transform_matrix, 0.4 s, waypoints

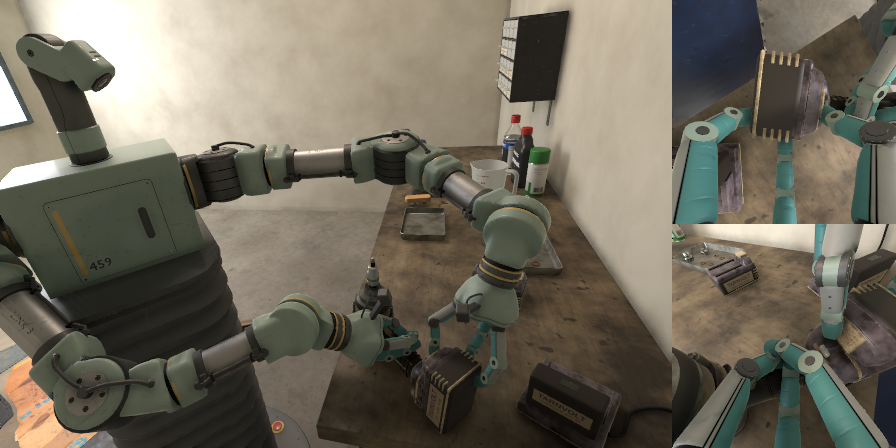R 425 401 80, 20 82 -54, 73 -49 -48, 11, tips 0 2 143, 6 -20 142, 17 -1 137. L 514 441 101, -2 -35 -93, -73 -64 26, 49, tips 0 50 146, 37 -21 146, -5 -2 145. Camera 804 83 596, -79 40 -45, 50 86 -11
right matrix: 0.659 0.726 0.199 0.425 0.293 -0.491 0.820 0.401 0.693 -0.482 -0.536 0.080; gripper: 0.011; thumb: 0.000 0.002 0.143; index: 0.006 -0.020 0.142; middle: 0.017 -0.001 0.137
left matrix: 0.687 -0.726 -0.017 0.514 -0.683 -0.638 -0.355 0.441 0.247 0.255 -0.935 0.101; gripper: 0.049; thumb: 0.000 0.050 0.146; index: 0.037 -0.021 0.146; middle: -0.005 -0.002 0.145

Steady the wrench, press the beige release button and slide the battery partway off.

right matrix: 0.675 0.710 0.200 0.429 0.308 -0.517 0.798 0.395 0.671 -0.477 -0.568 0.057; gripper: 0.026; thumb: 0.000 0.012 0.137; index: -0.019 -0.011 0.129; middle: 0.018 -0.010 0.133
left matrix: 0.693 -0.721 -0.008 0.524 -0.676 -0.646 -0.354 0.444 0.250 0.251 -0.935 0.109; gripper: 0.034; thumb: 0.000 0.021 0.140; index: 0.004 -0.001 0.132; middle: 0.021 0.012 0.122
